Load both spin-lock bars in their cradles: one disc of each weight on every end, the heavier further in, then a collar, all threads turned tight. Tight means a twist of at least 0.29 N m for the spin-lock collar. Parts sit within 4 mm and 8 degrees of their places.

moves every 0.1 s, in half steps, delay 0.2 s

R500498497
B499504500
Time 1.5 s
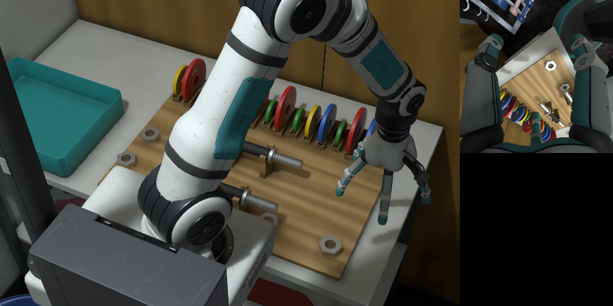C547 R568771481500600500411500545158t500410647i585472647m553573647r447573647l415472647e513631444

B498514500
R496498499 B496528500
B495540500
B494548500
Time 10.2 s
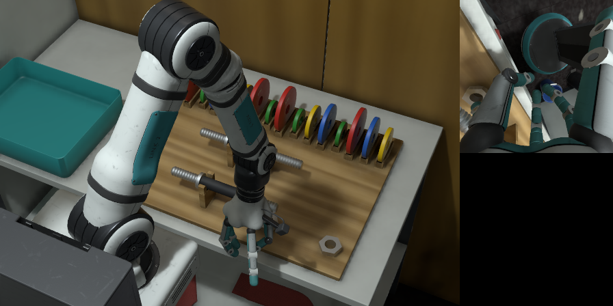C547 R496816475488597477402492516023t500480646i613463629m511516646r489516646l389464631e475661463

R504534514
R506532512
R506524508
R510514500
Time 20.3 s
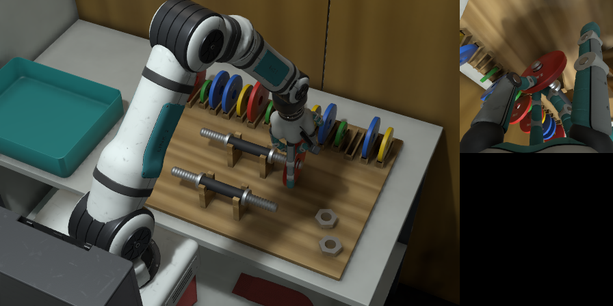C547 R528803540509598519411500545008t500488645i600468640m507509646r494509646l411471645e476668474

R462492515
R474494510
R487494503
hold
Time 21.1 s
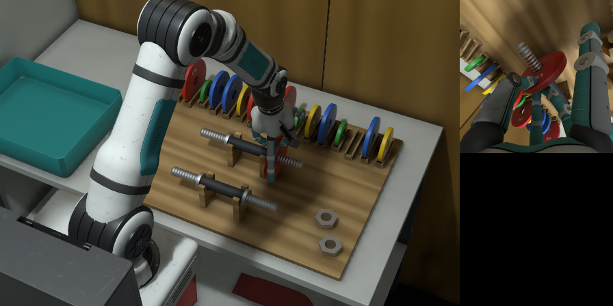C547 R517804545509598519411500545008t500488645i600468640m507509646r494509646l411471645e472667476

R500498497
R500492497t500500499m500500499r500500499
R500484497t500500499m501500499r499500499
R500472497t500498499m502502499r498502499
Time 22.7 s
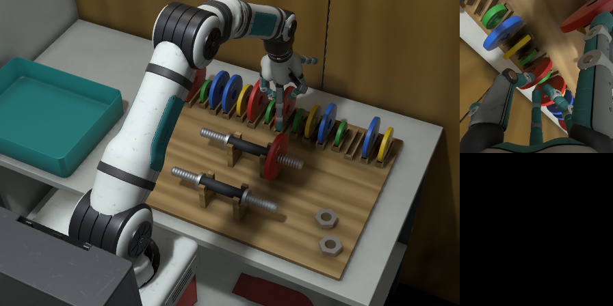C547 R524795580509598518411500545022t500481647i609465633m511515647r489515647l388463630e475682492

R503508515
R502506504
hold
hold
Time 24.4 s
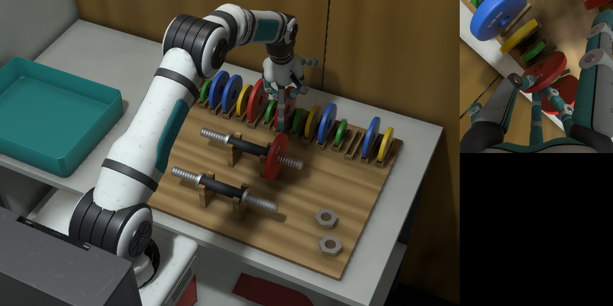C547 R525804590509598519411500545012t500486648i610464632m508511648r492512648l387463629e477694499

Ri495502504m486480483r514478482l506502505
Ri496501503l506502505
Rl506502505
R501494496t500525481i499500500l506502504
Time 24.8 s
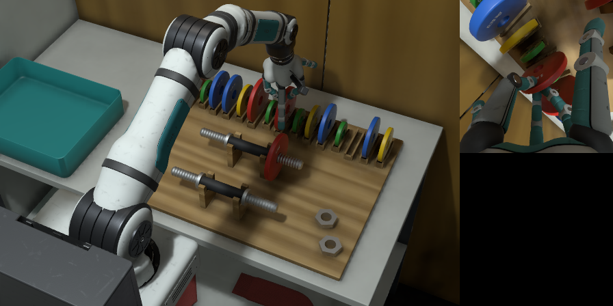C547 R526805590509598518411500545008t500488646i604466637m506510646r494510646l392465634e477694499

Rl505502504
hold
R501494498l503501502
Rl501500500
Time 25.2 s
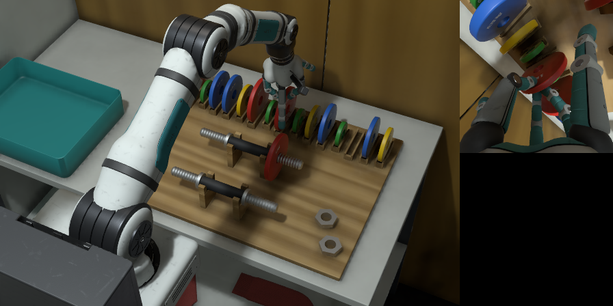C547 R526805590509598519411500545008t500489645i597468642m506510646r494510646l400467640e477694499

R500486497
R500474497m487479483l501500500
R501450498l504501502
R500424497r513478483l505502503
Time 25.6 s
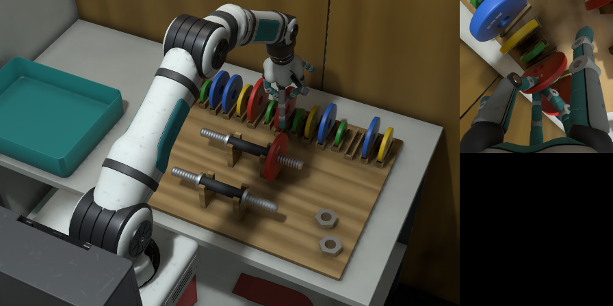C547 R526805590509598518411500545008t500488645i595469643m506510646r494510646l402468641e477694499

R500398490l505502503
R499388479
R500392462
R498404442
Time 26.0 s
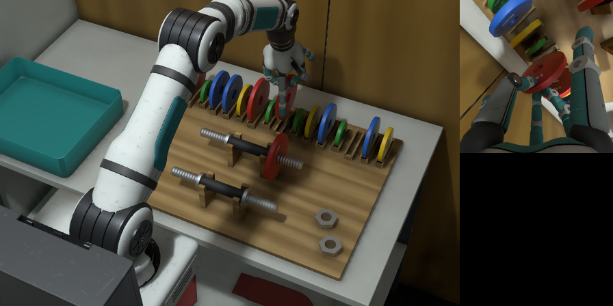C547 R526794590509598519411500545008t500488646i595469643m506510646r494510646l406469643e475687495

R498422421
R499444403
R498466395497500500500
R497482392m488479483r512477482l501500500
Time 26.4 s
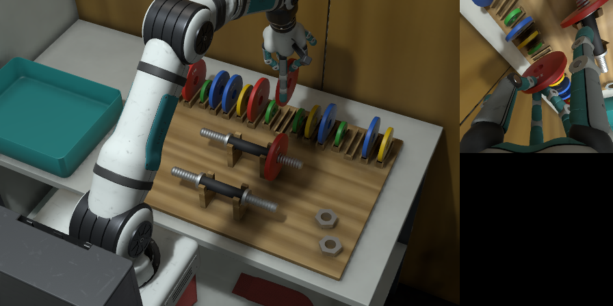C547 R525772578510598519411500545008t500488646i595469643m506510646r494510646l408470644e471672484

R497490389
R496492388497500503500
R496492388l502501501
R497494389
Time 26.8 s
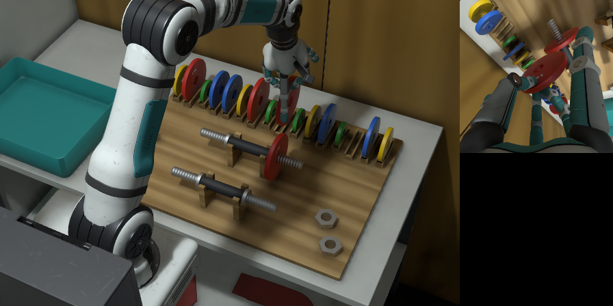C547 R524768555510598518411500545008t500488646i595469643m507510646r494510646l409470645e466661468

R497494389497500500500
R496496391
R495508393
R495524395497500500500
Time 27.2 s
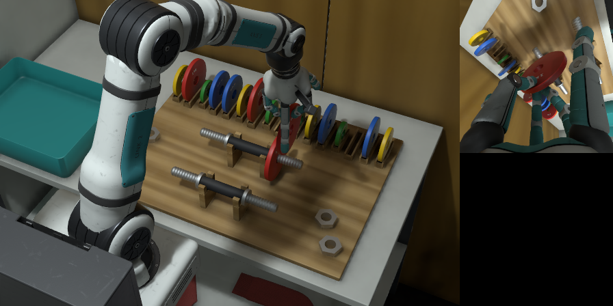C547 R523768534508598518411500545008t500488646i595469643m507510646r494510646l411471645e461654454

R492544408
R491566426
R490584448
R491592470
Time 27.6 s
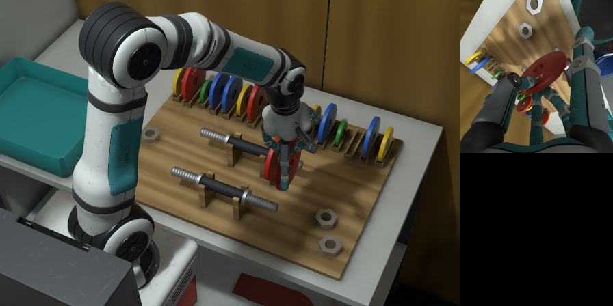C547 R522775509508598517411500545008t500488646i595469643m507510646r494510646l411471645e456651445

R493586487
R494568495r511477482
R494544498
R494520498500500500500
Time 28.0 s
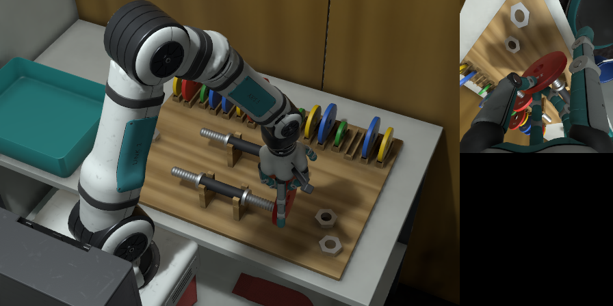C547 R520795502508598516411500545008t500488646i595469643m507510646r494510646l411471645e465654451

R497504497
R498498499
hold
hold
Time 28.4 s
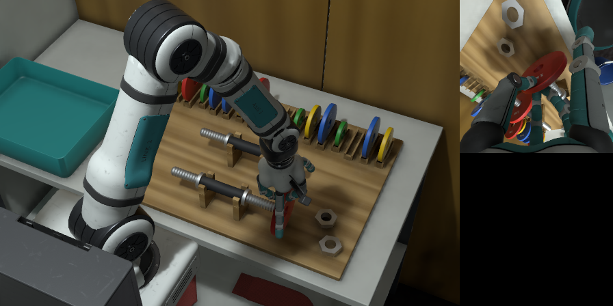C547 R519803502508598516411500545008t500488646i595469643m507510646r494510646l411471645e470657455

hold
R498492496
hold
R492494501
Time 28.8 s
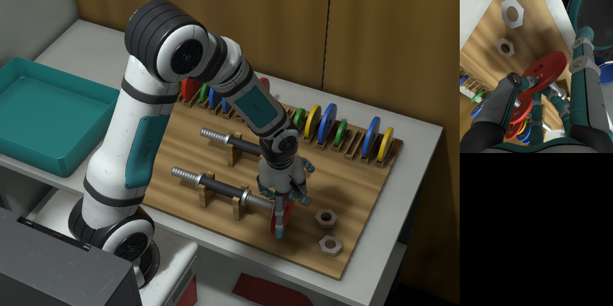C547 R519803502508598516411500545008t500488646i595469643m507510646r494510646l411471645e470657456

R485496503r510476482
R481496505
R482492506
R481492508
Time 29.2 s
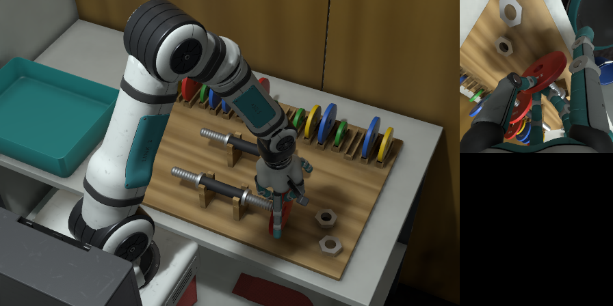C547 R518803502508598516411500545008t500488646i595469643m506510646r494510646l411471645e470657456

R474494510m489479483
R463494514
R455492517
R452492521
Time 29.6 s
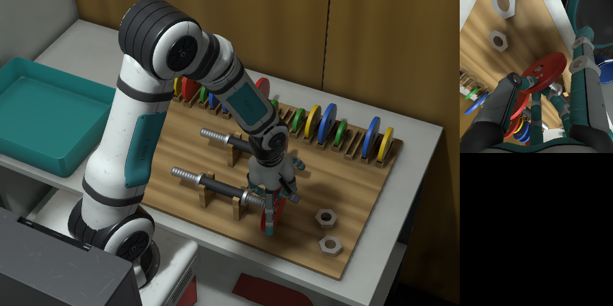C547 R513804505508598516411500545008t500488646i595469643m506510646r493509646l411471645e468656457

R454492522
R462494515
R473494511
R486492504m490478484
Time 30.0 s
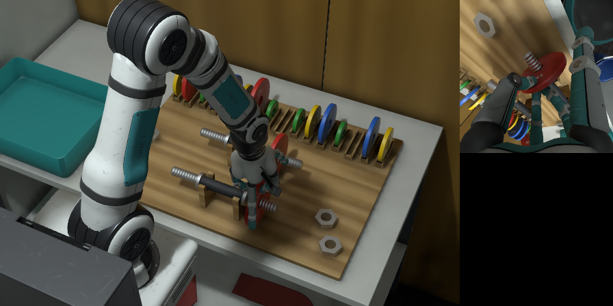C547 R504804510508598516411500545008t500488646i595469643m506510646r493509646l411471645e463656458

R496492499
hold
hold
hold
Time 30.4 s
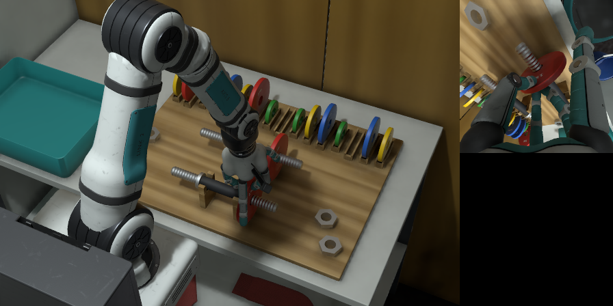C547 R500804511508598516411500545008t500488646i595469643m506510646r493509646l411471645e462655459

hold
R498496499
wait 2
R498502499t500521486i504499498m492484489r509483488
Rt500507496i501500499m497494497r503494497
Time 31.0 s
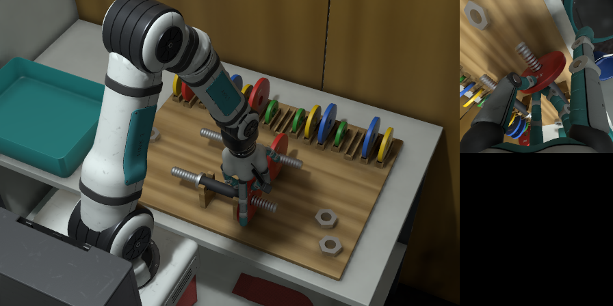C547 R500804512508598516411500545007t500488646i595469643m506509646r493509646l411471645e462655459

Rt500499500i499500500m501500500r499500500
Rm500501500
R500494497i497501502m501501500r499501500
R500486497t500500499i499500501
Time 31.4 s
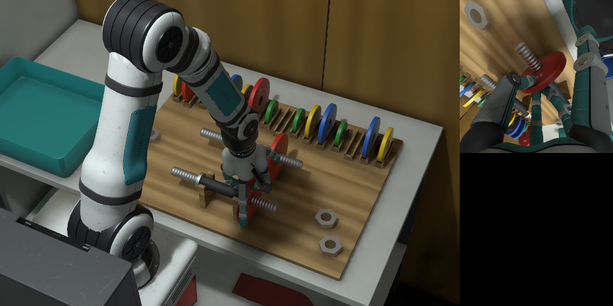C547 R500804512508598516411500545010t500486646i595469643m507510646r493510646l411471645e462656459

R500474497t500498499i501500500m502503499r498503499l496499498
R498464499t500496499i509497494m504505499r496505499l489496494
R499464504500504500500t500495500i513496491m503504500r497505500l487496492
R501472514500512503500t500498501i509497494m502503501r498503501l487496492
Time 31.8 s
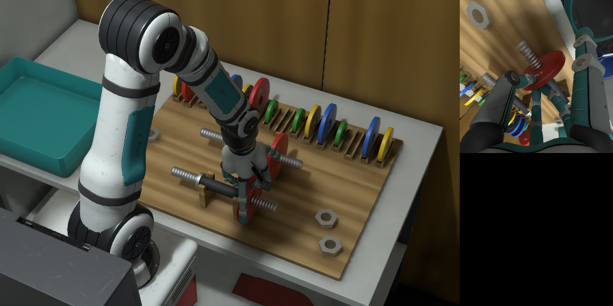C547 R500801512508598516411500545013t500484646i594469644m508511646r492511646l411471645e460654457

R503482531502530507500i511497491m501501501l488496491
R506492546502548510500l490497492
R508498560503562513500i507498494l496498496
R507498570504570514500l494498494
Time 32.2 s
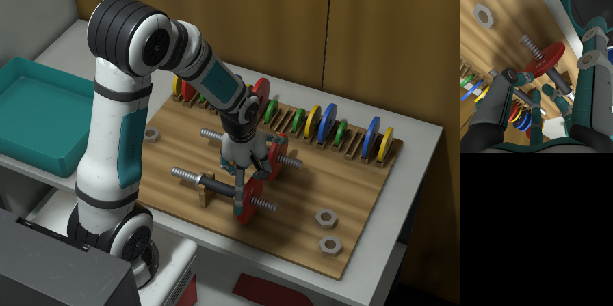C547 R500795515508598516417498555023t500480647i606465635m511515646r489516646l393466635e458653455

R506498572504574514500l496499496
R505498573504576514500
R506498572504576511500
R506498572504574511500
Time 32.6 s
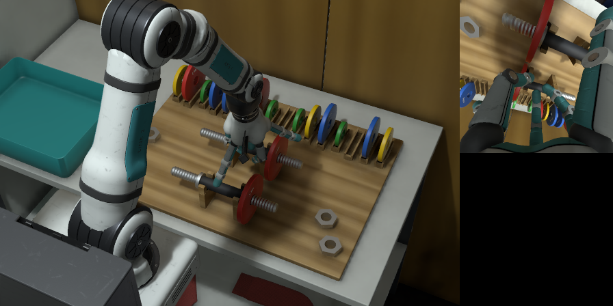C547 R502795530506599514455490588023t500481647i612464630m511515646r489516647l391465633e461657464

R507498570506574512500
R507498570507574511500
R506498569505576509500
R504498571505576509500
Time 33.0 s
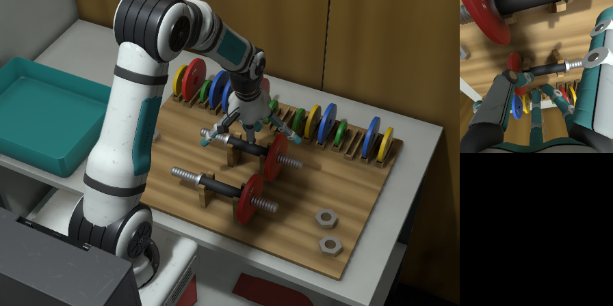C547 R503795547505599514511486598023t500481647i613464629m511515646r489516647l392465633e464663473

R506498569507574511500
R506498569507574511500
R507498568507576511500
R507498568507576511500
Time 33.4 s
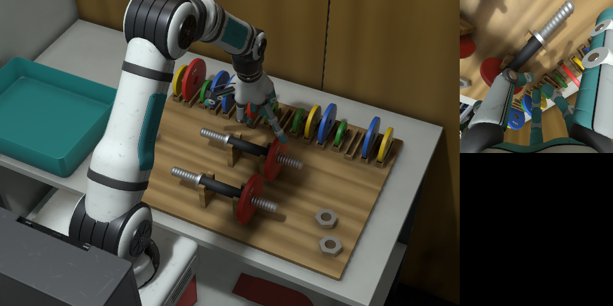C547 R504795563506599514563486576023t500481647i613464629m511515646r489516647l392465633e466669482

R507498568508574509500
R506498569508574509500
R507498568508574509500
R507498565511574509500
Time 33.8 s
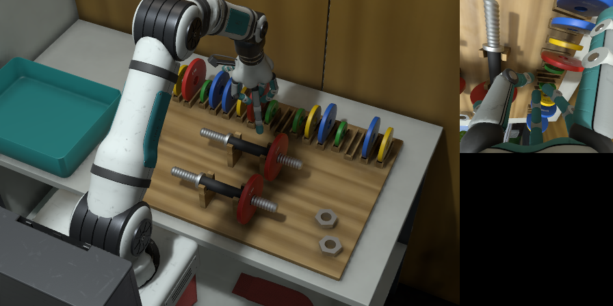C547 R506795576506599515593489536023t500481647i613464629m511515646r489516647l392465633e467677491

R505498558511568509500
R505500548509560508500
R503506534508542506500
R502512520505522504500
